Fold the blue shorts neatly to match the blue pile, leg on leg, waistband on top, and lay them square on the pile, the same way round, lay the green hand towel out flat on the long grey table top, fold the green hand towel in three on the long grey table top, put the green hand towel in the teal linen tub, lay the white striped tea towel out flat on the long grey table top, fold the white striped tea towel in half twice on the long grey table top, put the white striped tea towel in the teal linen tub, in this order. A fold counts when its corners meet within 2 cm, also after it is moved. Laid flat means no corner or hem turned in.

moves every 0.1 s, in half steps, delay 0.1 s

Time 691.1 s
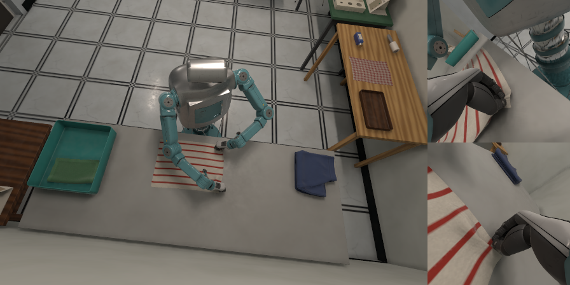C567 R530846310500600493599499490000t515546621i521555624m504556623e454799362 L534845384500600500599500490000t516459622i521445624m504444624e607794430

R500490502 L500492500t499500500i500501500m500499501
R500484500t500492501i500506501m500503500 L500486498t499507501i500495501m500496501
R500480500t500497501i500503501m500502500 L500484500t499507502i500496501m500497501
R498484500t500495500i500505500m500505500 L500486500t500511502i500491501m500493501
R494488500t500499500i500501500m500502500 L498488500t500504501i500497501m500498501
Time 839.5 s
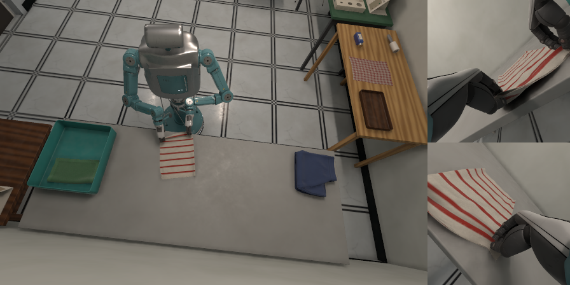C567 R429843402500600500506500400001t516539623i521555624m504555625e369817465 L476840412504588453493548588000t517458622i521444625m504445624e543811478

R501482486 L501480480506500498500
R503482486498500500500 L501480478506500500500i499510496
R503484484 L501480478506500500500
R501484484498498500500 L501480480506500500500
R501484484 L501480478508500499500
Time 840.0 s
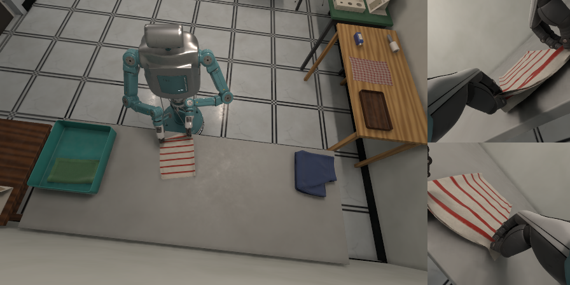C567 R430839398500600499507499400001t516539623i521555624m504555625e370815462 L476835407505590458493543590000t516458622i520444625m504445624e542809473

R501482482 L501480478508500499500e498484474
R503482482 L503480478508500501500
R503484482498500500500 L503482478506500500500
R501484482 L501482478506500500500
R501484480 L502482476508500501500
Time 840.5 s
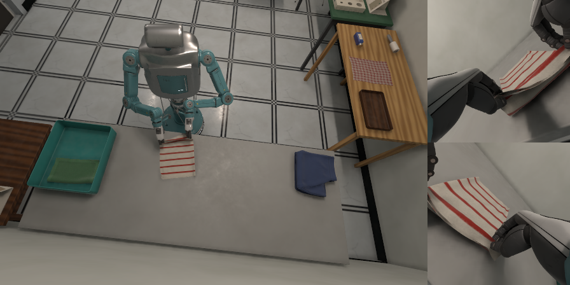C567 R430834393500600497508497400001t516539623i521555624m504555625e372813458 L477830401505593464493537593000t516458622i520444625m504445624e541806468

R503484478500498500500 L501482478508500503500
R503484478 L504482476508500503500
R503484480 L504484476508500501500
R501484478 L504482476508500501500
R501486478 L501484480508500503500
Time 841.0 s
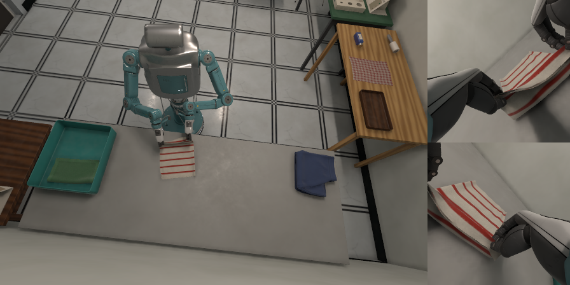C567 R431830388500600497509497400001t516539623i521555624m504555625e374811454 L477826396504596471493529595000t516458622i520444625m504445624e540803463

R503488482 L501486482506500502500
R503490486 L503490486506500502500
R501494490 L503494488
L500496494502500500500
R500498498
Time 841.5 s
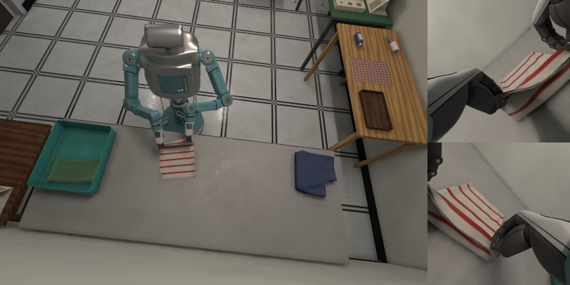C567 R431827384500600497509497400001t516539623i521555624m504555625e376808451 L477823392502597476493524597000t516458622i520444625m504445624e539800459

hold
R500500500
hold
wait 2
B505500500
B518501500
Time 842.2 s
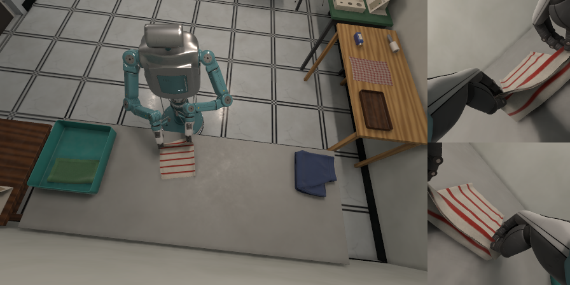C567 R431827384500600497509497400001t516539623i521555624m504555625e376808451 L477823392502597476493524597000t516458622i520444625m504445624e538800459

B534502500
B545502500
B548502500
L500500500 B542502500
B528502500
